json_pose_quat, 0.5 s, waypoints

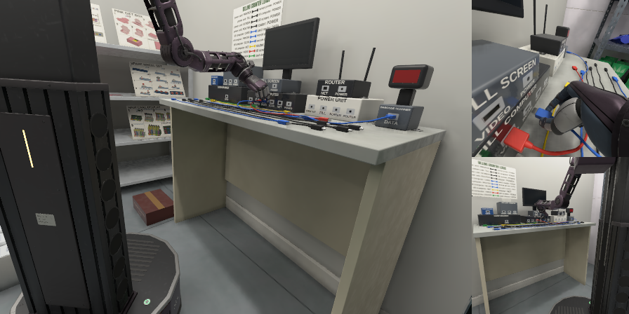R 372 -542 892, 34 -40 -85, -76 -65 0, 6, tips 14 26 104, 13 51 105, 6 38 53, -8 36 47, -18 35 43. Base. Camera -588 -476 939, 95 4 -31, 7 -100 6
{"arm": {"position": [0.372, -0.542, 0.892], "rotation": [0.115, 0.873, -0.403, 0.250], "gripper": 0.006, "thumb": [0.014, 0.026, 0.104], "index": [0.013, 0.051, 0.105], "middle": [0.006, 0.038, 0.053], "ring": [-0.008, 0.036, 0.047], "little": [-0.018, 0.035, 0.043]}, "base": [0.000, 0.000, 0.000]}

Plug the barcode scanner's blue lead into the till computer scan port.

{"arm": {"position": [0.378, -0.553, 0.891], "rotation": [0.113, 0.879, -0.396, 0.242], "gripper": 0.000, "thumb": [0.014, 0.035, 0.102], "index": [0.014, 0.042, 0.103], "middle": [0.005, 0.038, 0.053]}}
